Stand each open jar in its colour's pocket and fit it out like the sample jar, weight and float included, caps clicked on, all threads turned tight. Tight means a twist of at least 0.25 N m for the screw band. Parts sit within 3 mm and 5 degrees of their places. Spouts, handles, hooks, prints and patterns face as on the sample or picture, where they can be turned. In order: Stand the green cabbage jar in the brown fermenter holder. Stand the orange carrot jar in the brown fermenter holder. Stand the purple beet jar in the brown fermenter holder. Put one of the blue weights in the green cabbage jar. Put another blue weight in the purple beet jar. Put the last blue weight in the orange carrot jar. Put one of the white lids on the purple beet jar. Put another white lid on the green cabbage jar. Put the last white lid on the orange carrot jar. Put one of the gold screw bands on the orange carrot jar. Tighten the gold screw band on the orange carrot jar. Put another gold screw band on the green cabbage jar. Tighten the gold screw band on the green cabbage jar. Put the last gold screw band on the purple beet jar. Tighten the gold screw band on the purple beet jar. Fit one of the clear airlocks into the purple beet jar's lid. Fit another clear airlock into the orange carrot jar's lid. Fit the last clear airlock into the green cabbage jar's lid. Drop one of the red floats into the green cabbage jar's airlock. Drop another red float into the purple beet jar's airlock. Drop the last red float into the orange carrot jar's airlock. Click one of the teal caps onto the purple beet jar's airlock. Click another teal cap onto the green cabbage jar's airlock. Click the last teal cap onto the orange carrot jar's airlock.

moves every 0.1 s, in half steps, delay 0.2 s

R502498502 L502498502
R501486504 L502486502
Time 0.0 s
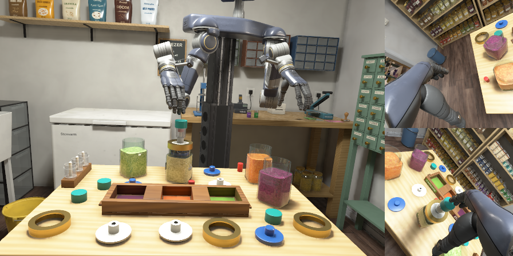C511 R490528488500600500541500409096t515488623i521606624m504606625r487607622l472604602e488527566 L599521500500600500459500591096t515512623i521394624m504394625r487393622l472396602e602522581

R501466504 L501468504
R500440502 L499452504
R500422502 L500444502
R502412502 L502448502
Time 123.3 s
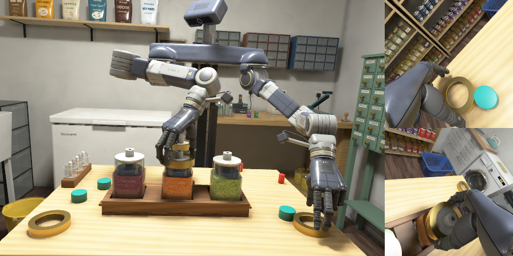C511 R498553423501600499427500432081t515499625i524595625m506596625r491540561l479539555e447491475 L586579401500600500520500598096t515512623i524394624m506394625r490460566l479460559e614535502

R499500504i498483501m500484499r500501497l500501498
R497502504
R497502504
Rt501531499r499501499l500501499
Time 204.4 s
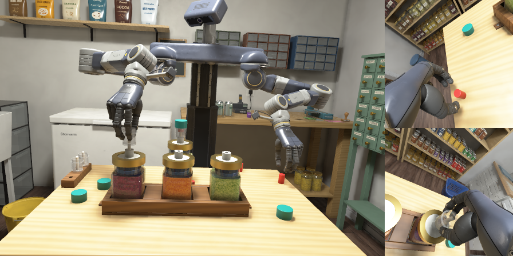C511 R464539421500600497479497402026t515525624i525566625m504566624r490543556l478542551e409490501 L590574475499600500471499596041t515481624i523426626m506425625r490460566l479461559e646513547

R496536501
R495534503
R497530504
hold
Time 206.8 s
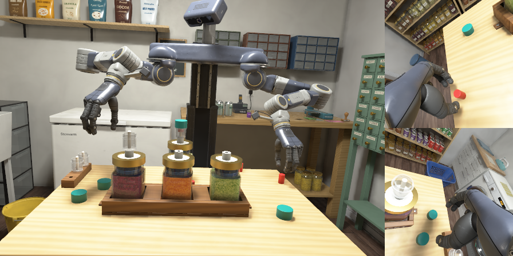C511 R435541443500600499446499416064t515507624i524586625m506586625r490540566l479539559e397490526 L590574474499600501471499596041t515481624i523426626m506425625r490460566l479461559e646513547

R428544558502528500500e486514563
R430546558502526500500e490516563
R433550555502526500500
R442548546500526500500
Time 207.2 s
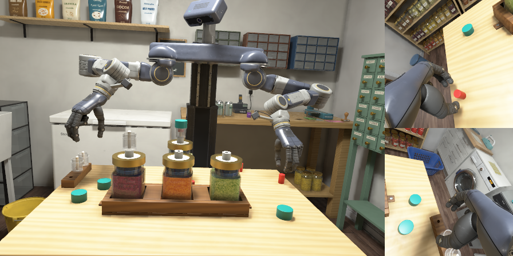C511 R419551456500600499430499429064t515507624i524586625m506586625r490540566l478539559e394494541 L590574474499600501471499596041t515481624i523426626m506425625r490460566l479461559e646513547

R456546536500522500500
R470538524502518500500
R484530514502516500500
R495518507
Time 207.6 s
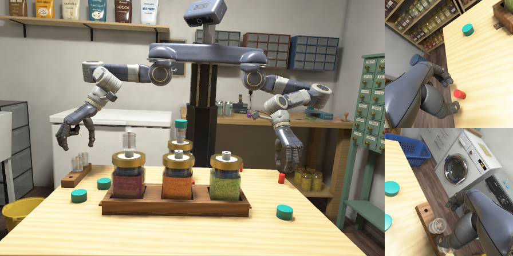C511 R408562464500600500418500443064t515507624i524586625m506586625r490540566l478539559e393500548 L590574474499600500471499596041t515481624i523426626m506425625r490460566l479461559e646513547

hold
hold
hold
hold
hold
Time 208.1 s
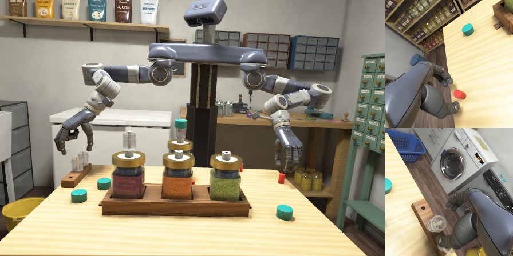C511 R408564464500600501417500445064t515507624i524586625m506586625r490540566l478539559e393501548 L590574474499600501471499596041t515481624i523426626m506425625r490460566l479461559e646513547

R502498500
hold
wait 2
R500516502498502500500t500505500i500495500m500495500e500504498
R500534502e500514498
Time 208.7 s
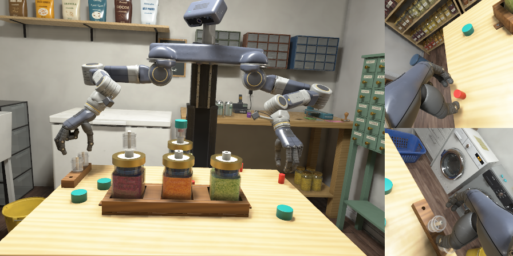C511 R408564464500600501417500445064t515507624i524586625m506586625r490540566l478539559e393501548 L590574474499600501471499596041t515481624i523426626m506425625r490460566l479461559e646513547

R500542502t500505500i500495500m500495500e503524494
R500544502t500504500i500495500m500495500e503526496
R502536502t500504500i500495500m500495500e503520494
R502524502t500504500i500495500m500495500
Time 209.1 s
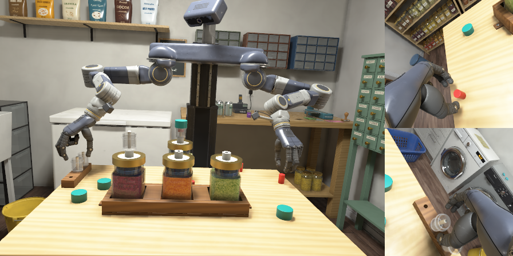C511 R408571464500600500416500445053t515512624i524581625m506581625r490540566l478539559e394505547 L590574474499600501471499596041t515481624i523426626m506425625r490460566l479461559e646513547

R500510502t500504500i500495500m500495500
Rt500504500i500495500m500495500
Rt500504500i500495500m500495500
Rt500504500i500495500m500495500
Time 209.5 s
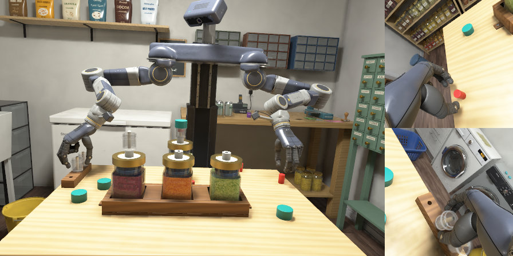C511 R408576464500600500416500445042t515517624i524574625m506574625r490540566l478539559e394507547 L590574474499600501471499596041t515481624i523426626m506425625r490460566l479461559e646513547

Rt500504500i500495500m500495500
Rt500504500i500495500m500495500
Rt499500500i500494500m500498500
Rt500506499i499497499m500498499
